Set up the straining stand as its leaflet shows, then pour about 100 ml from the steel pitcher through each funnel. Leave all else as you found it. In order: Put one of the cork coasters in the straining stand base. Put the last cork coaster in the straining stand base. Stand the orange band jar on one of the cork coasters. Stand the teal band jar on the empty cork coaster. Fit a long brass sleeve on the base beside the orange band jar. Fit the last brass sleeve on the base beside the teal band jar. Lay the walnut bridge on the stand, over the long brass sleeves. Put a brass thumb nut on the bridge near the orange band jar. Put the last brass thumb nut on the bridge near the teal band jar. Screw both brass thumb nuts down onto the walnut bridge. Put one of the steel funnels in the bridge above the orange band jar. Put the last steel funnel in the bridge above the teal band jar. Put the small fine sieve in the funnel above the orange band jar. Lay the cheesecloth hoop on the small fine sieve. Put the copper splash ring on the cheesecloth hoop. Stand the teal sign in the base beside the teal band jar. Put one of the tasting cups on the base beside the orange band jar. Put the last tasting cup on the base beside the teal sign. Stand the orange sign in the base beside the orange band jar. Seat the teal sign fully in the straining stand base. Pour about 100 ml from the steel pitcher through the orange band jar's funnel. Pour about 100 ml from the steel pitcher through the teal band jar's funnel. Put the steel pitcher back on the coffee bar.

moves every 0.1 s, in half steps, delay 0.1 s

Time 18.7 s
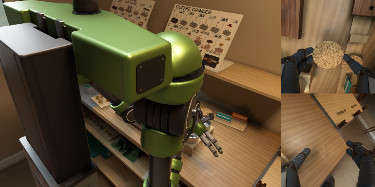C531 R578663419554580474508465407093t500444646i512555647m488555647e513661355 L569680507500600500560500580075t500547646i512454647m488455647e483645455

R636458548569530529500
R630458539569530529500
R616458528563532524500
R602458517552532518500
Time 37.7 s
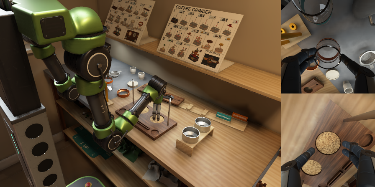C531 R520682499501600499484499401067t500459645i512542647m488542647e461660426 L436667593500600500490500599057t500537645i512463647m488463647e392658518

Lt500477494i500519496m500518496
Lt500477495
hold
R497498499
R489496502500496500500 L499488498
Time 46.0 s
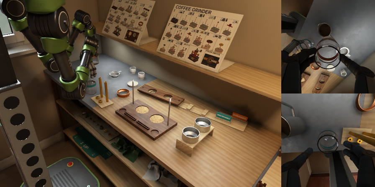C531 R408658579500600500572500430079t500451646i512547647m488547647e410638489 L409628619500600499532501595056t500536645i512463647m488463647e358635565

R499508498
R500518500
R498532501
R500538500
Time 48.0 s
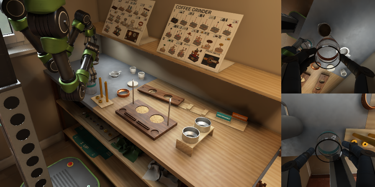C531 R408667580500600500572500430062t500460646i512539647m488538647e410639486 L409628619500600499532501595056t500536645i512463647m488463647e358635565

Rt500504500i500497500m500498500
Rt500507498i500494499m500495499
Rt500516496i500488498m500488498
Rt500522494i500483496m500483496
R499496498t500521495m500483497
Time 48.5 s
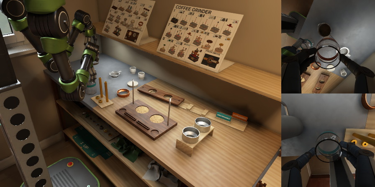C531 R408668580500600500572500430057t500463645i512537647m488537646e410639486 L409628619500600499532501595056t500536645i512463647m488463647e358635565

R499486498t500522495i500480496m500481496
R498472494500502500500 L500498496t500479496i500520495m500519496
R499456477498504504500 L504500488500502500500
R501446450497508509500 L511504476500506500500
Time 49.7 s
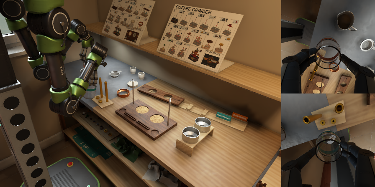C531 R423652538476597500538509408057t500463645i512537647m488537646e404641458 L409639584496600495554506584056t500537645i512464646m488464646e343641548

R628466417493548500500 L519528352487522501500
R638470430493548497500 L530524352486522500500
R644476440493544493500 L542520356487520499500
R648482445493542490500 L552518356486520497500
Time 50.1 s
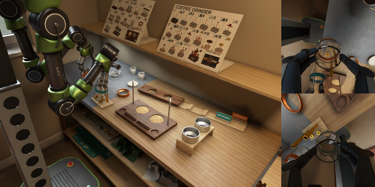C531 R446647526477597504510506401057t500463645i512537647m488537646e405641462 L413644558494599489565512575056t500537645i512464646m488464646e339641544

R649490451494538487500 L563516362488520496500
R652498454495536484500 L572514365488520496500
R651508457494532483500 L583512370490518495500
R651514457494530483500 L592508376488516493500
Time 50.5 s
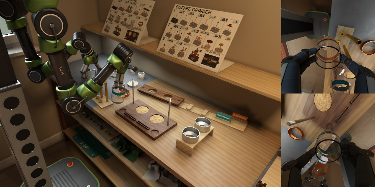C531 R469646519483598505491504400057t500463645i512537647m488537646e413641466 L424647538494599485573515567056t500537645i512464646m488464646e343641542

R649524454494528483500 L601508384490516492500
R648528452494528483500 L610506393493516493500
R643534448492526484500 L619506404495518492500
R633534445491524487500 L629504416495516492500
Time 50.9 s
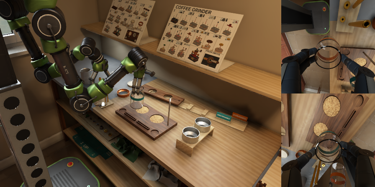C531 R498651510494600503473502404057t500463645i512537647m488537646e426639469 L444649516496598481580515558056t500537645i512464646m488464646e360636535

R617528446492522488500 L638502437499516491500
R598520449493520490500 L645502459502516492500
R569510460496516493500 L648502493507516493500
R545502471497512495500 L645504525512516492500
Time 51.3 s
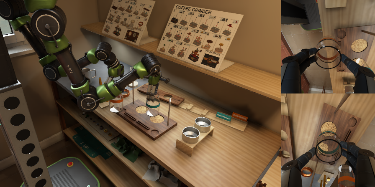C531 R515656502499600500462500407057t500463645i512537647m488537646e432638469 L466651507497598481586512550056t500537645i512464646m488464646e373630531

R522498486 L632506560517514494500
R508496495 L616510580522514493500
L597514580523514495500
L582516564519516497500
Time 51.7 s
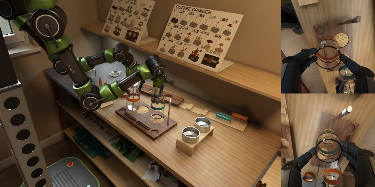C531 R520656500500600500459500409057t500463645i512537647m488537646e436637469 L490654518498600494591504542056t500537645i512464646m488464646e392618531

L560512530513514499500
L540506507509510499500
L521500496
hold
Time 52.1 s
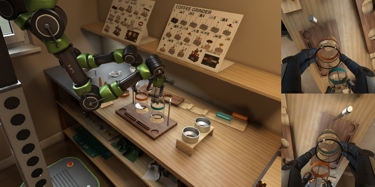C531 R520656500500600499459500409057t500463645i512537647m488537646e435637469 L498656522497600500593502536056t500537645i512464646m488464646e398612531

hold
L497496502499500498500
hold
R497496499
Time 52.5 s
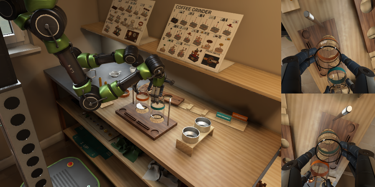C531 R520656500500600499459500409057t500463645i512537647m488537646e435637469 L499656522498600500593502536056t500537645i512464646m488464646e399612531

hold
hold
R496496500
L496494500
hold
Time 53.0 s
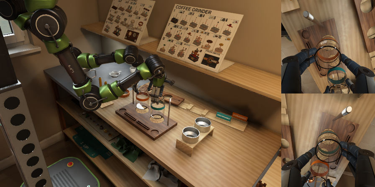C531 R520656500500600500459500409057t500463645i512537647m488537646e435637469 L499656522498600500593502536056t500537645i512464646m488464646e399612531

R496494500
hold
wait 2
R498504501 L497504502
R498512501 L495512503
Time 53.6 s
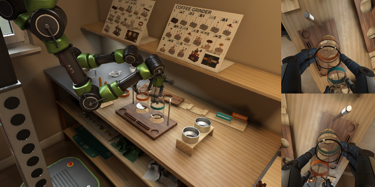C531 R520656500500600499459500409057t500463645i512537647m488537646e435637469 L499656522498600500593502536056t500537645i512464646m488464646e399612531

R498524501 L493522504499502498500
R497528499 L494526502
R497528499 L494526502
R497520499 L496520500501500497500
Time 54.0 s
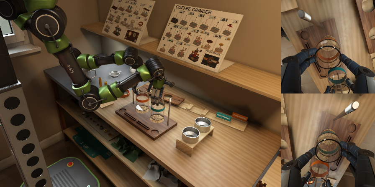C531 R520660500500600499459500409057t500463645i512537647m488537646e434637469 L499660522499600500594501535056t500537645i512464646m488464646e398613531

R497512499 L496512500
hold
R496498500
hold
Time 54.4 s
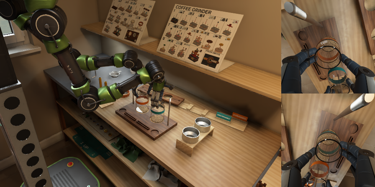C531 R520663500500600500459500409057t500463645i512537647m488536646e433638468 L498663522500600500594500535056t500537645i512464646m488464646e397614531

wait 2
R497498499t500516497i500485497m500486497 L497498499t500483497i500514497m500513497
Rt500506499i500495499m500495499 Lt500494499i500505499m500504499
Rt500499500i500501500m500501500 Lt500501500i500499500m500499500
Rt500498500i500502500m500502500 Lt500502500i500498500m500498500
Rt500497500i500503500m500503500 Lt500503500i500497500m500497500
Rt500497500i500504500m500504500 Lt500504500i500496500m500496500
Rt500491500i500508500m500508500 Lt500508500i500492500m500492500
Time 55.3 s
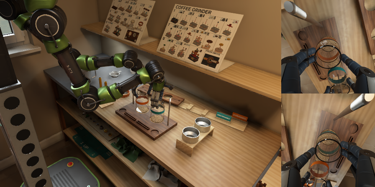C531 R520663500500600499459500409064t500459645i512541646m488540646e433638468 L499663522500600500594500535064t500541645i512460646m488461646e397614531

Rt500493500i500506500
Li500496500
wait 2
Rt500500501
hold
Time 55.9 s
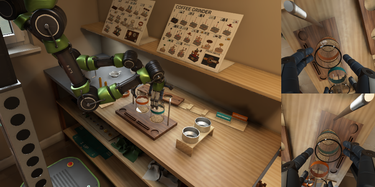C531 R520663500500600499459500409077t500453646i512546646m488546646e433638468 L499663522500600500594500535077t500548645i512454646m488454646e397614531

hold
R497494499 L497494499
R496486500 L497486499
R497474499 L498474501
R496456493501504497500 L507462507497496499500
R491440482506508494500 L520454520493492497500
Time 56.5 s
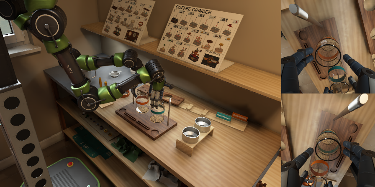C531 R520661500500600499459500409077t500453646i512546646m488546646e433638468 L499661522500600500594500535077t500548645i512454646m488454646e397613531

R467432460513514491500 L544454546488484493500
R437434443522514490500 L559458573482476490500
R398448442526504495500 L551458605478470492500
R372464454524488501500 L529456626478470495500
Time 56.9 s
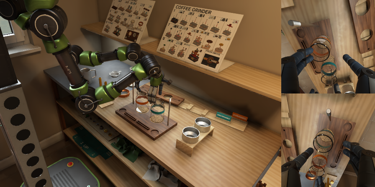C531 R514650493506599508452510413077t500453646i512546646m488546646e426640465 L507653531504600492590500545077t500548645i512454646m488454646e404607537

R356482476523474506500 L486456633484474501500
R349496495520464509500 L448458626489480505500
R349508517517456508500 L409464606494486509500
R355514534513450506500 L385472587499490510500
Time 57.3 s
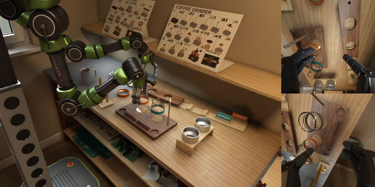C531 R490647489501598522465521409077t500453646i512546646m488546646e407641463 L504646553505598483582505557077t500548645i512454646m488454646e401610548

R371518562510446501500 L368482564504494509500
R396516589506448491500 L357488547507496510500
R450504611499462479500 L351498527509496511500
R502492618493480467500 L348504515511496510500
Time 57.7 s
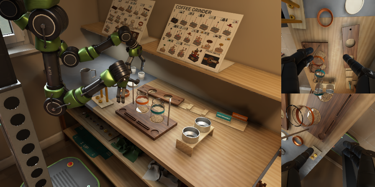C531 R469649500495596526495526404077t500453646i512546646m488546646e394640461 L482643564501599485579508561077t500548645i512454646m488454646e387623551

R540480605492496462500 L347514499514494507500
R550474584495506463500 L348518489515494505500
R537474557498508471500 L350524478514492503500
R518478539500506478500 L357526474513490501500
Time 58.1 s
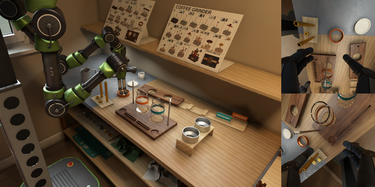C531 R475647517514597521502521402077t500453646i512546646m488546646e399641460 L456645564499600493576506564077t500548645i512454646m488454646e367634547

R503486519501502487500 L373526477512488500500
L394522483511488498500
L423514495506490498500
L449508502
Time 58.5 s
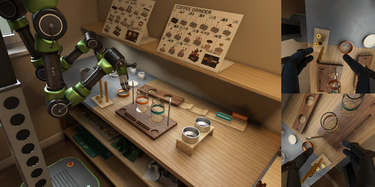C531 R476644520522595521503521402077t500453646i512546646m488546646e399641459 L435649561500600499572500570077t500548645i512454646m488454646e348640544

L474502505
L488500503501498502500
hold
hold
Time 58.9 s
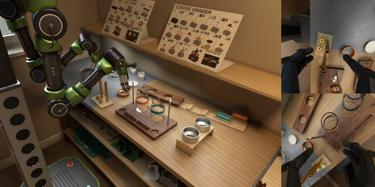C531 R477645521522595521503521402077t500453646i512546646m488546646e399641459 L430650561500600500570500571077t500548645i512454646m488454646e345640544

hold
hold
hold
R500500500 L499502498
hold
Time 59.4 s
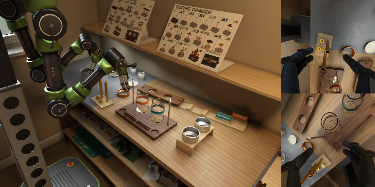C531 R476644521522595521503521402077t500453646i512546646m488546646e399641459 L430650561500600500570500572077t500548645i512454646m488454646e345640544

hold
R497500499
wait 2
L497506499t500491500i500509500m500509500
L499516498499500498500t500487500i500512500m500512500
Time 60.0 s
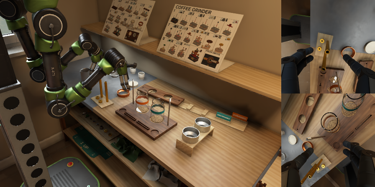C531 R477645521522595521503521402077t500453646i512546646m488546646e399641459 L430650561500600500570500572076t500548645i512454646m488454646e345640544

L499532498t500487500i500512500m500512500
L499546498t500488500i500512500m500512500
L497556499t500488500i500512500m500512500
L497558499t500492500i500507500m500507500
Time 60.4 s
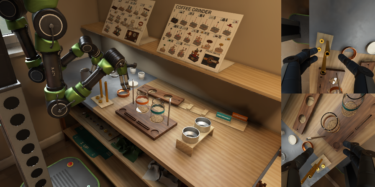C531 R477645521522595521503521402077t500453646i512546646m488546646e399641459 L431656561500600500570500572046t500532645i512469646m488469646e341641544

L497548499t500497500i500503500m500502500
L497534499t500498500i500503500m500502500
L500516500i500501500
Lt500494499i500504499m500505499
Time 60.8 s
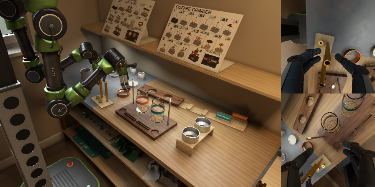C531 R477645521522595521503521402077t500453646i512546646m488546646e399641459 L431664561500600500570500572034t500526645i512475646m488474646e338641543

Lt500500501i500501500m500500501
Lt500496499i500504499m500503499
Lt500500501i500501501m500501501
Rt500504500i500496500m500495500 Lt500497499i500501500m500502499
Rt500511500i500488500m500488500 Lt500496501i500503501m500504501
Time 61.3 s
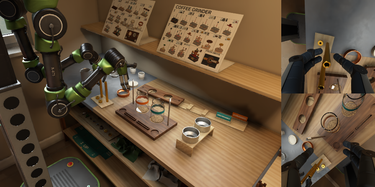C531 R477645521522595521503521402077t500453646i512546646m488546646e399641459 L431665561500600500570500572028t500522645i512478646m488477646e338641543

Rt500511500i500488500m500488500 Lt500496500i500504500m500504500
Rt500512500i500488500m500488500 Lt500496500i500505500m500504500
Rt500512500i500488500m500488500 Lt500495500i500505500m500505500
Rt500512500i500488500m500488500 Lt500495500i500505500m500505500
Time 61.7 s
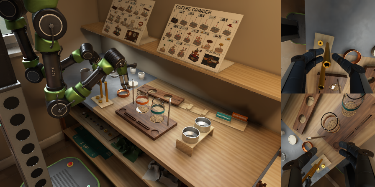C531 R477645521522595521503521402050t500466646i512533647m488533646e399641459 L431665561500600500570500572019t500518645i512482646m488481646e338641543

Rt500503499i500498500m500498500 Lt500496500i500505500m500505500
Rt500507498i500495499m500495499 Lt500495500i500505500m500505500
Rt500502500i500499500m500499500 Lt500495500i500505500m500505500
Rt500505499i500496499m500496499 Lt500501500i500501500m500505500
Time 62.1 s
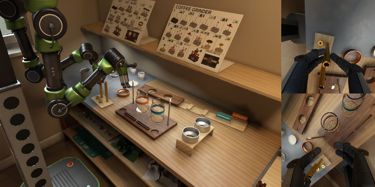C531 R477645521522595521503521402033t500475645i512525646m488525646e399641459 L431665561500600500570500572008t500512646i512487647m488487647e338641543

Rt500501501i500498501m500498501 L497500499t500498499i500502499m500501499
Rt500502500i500498500m500499500 Lt500494497i500505498m500503498
Rt500506498i500495499m500496499 Lt500490496i500506498m500504498
Rt500499500i500499500m500499500 Lt500492497
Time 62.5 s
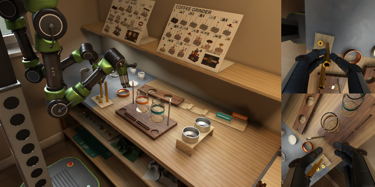C531 R477645521522595521503521402028t500478645i512522646m488523646e399641459 L431665561500600500570500572006t500511645i512488647m488489646e338641543

R496498500t500498501 L497496499m500505498
R490500507498498501500 L497490499i500506498
R482504516495496503500 L499478498
R472514537490492511500 L499456498
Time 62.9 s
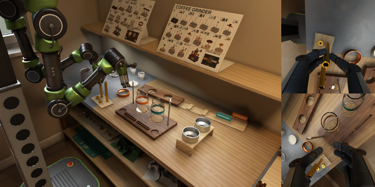C531 R476645521521595521503521402028t500477646i512521646m488522646e399641459 L430664561500600500570500571005t500510645i512488647m488489646e339641544

R458524556488488518500 L495438503
R435524573483484521500 L476434525
R412520581481482519500 L453444549t500492497i500507497m500506498
R389506579481484515500 L441456560t500491496i500508496m500507497
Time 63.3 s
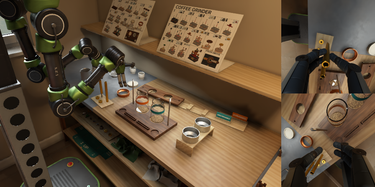C531 R468649531511598514509513401028t500477646i512521646m488522646e405641462 L429654563500600500570500572005t500510645i512488647m488489646e340641544

R376498570482488509500 L442466557
R387494561485490507500 L455474541i500508497
R408498553488490508500 L470482527
R437502539491492508500 L484490513
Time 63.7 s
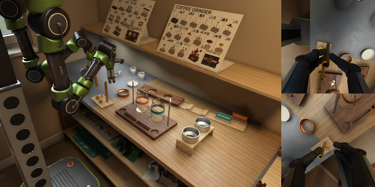C531 R448649543505600503516503401028t500477646i512521646m488522646e408641464 L420649572501600500570500571004t500510645i512488646m488489646e337641544

R460504526495494508500
R478502514 L498498501
R490500507499498503500
hold
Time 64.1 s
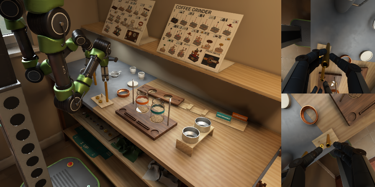C531 R441650547501600500519500402028t500477646i512521646m488522646e409641467 L419648574500600500570500572004t500510645i512488646m488489646e337641544

hold
R499500498
hold
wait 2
R501500497
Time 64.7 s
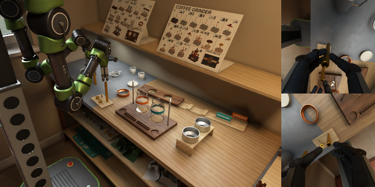C531 R441650548500600500519500402028t500477646i512521646m488522646e409641467 L419648574500600500570500572004t500510645i512488646m488489646e337641544

hold
hold
hold
R499506498
R499516498500502500500
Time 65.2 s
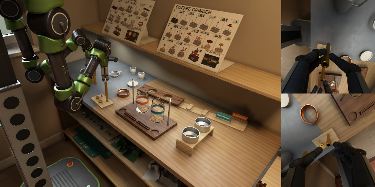C531 R441650548500600500519500402028t500477646i512521646m488522646e409641467 L419648574500600500570500572004t500510645i512488646m488489646e337641544

R499532498
R497546499
R497556499
R497558499
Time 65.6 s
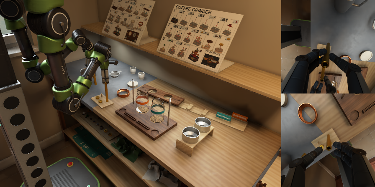C531 R441657548500600500518500402028t500477646i512521646m488522646e407641463 L418648574500600500570500572004t500510645i512488646m488489646e337641544

R498548497
R499534498
hold
hold
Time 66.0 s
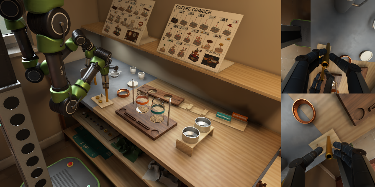C531 R441664548500600500518500402028t500477646i512521646m488522646e406641460 L418648574500600500570500572004t500510645i512488646m488489646e337641544

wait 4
R497498499
hold
hold
Rt500505500i500495500m500496500
hold
Rt500505500i500495500m500496500
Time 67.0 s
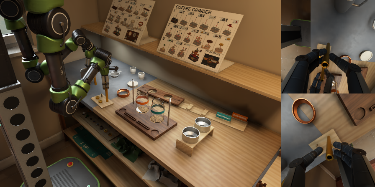C531 R441664548500600500518500402024t500479646i512519647m488520646e406641460 L419648574500600500570500572004t500510645i512488646m488489646e337641544

Rt500505500i500495500m500496500
Rt500505500i500495500m500496500
Rt500505500i500495500m500496500
Rt500505500i500495500m500496500
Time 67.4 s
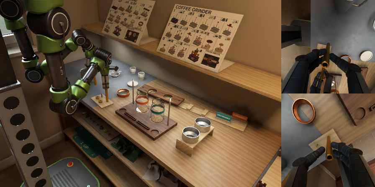C531 R441664548500600500518500402012t500485646i512514647m488516646e406641460 L419648574500600500570500572004t500510645i512488646m488489646e337641544

Rt500505500i500495500m500496500
Rt500501500i500499500m500495500
Rt500502499i500499499m500499500
Rt500506498i500495498m500498499
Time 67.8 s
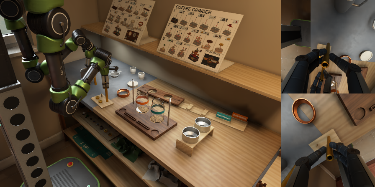C531 R441664548500600500518500402007t500488646i512511647m488512647e406641460 L419648574500600500570500572004t500510645i512488646m488489646e337641544

Rt500510496i500492497m500496498
Rt500509496
Rm500494498
R499492498t500507497 Lt500492497i500509496m500508497
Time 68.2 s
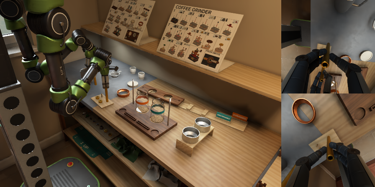C531 R441664548500600500518500402005t500490645i512511647m488513647e406641460 L419648574500600500570500572004t500510645i512488646m488489646e337641544

R499482498
R501462497 L504496495
R503440493501502502500 L512490490500502500500
R524426475498510504500 L531480478500504500500
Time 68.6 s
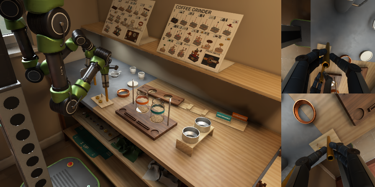C531 R441661548500600500518500402005t500490645i512511647m488512647e407641462 L419648574500600500570500571004t500510645i512489646m488489646e338641545

R556428450494522506500t500508497i500492497m500493497 L554470465498508501500
R586438423493534507500t500509496i500491497m500492497 L580458451498510501500
R601446409492542505500t500510495i500490496 L603448438499512503500
R606450403494546502500t500510496m500492497 L617440427499514503500
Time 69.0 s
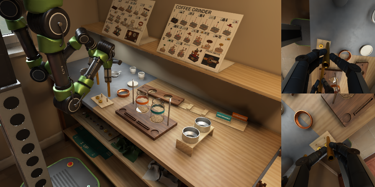C531 R451649539496600498505498400004t500490645i512510647m488512646e410641467 L429643568500600499573501568004t500510645i512489646m488489646e352639546

R609450403495550496500 L623434421497516502500
R609450403497552492500 L623432421497516502500
R610450405499554491500 L623430421497514502500
R611450407501554490500 L620430420499514503500
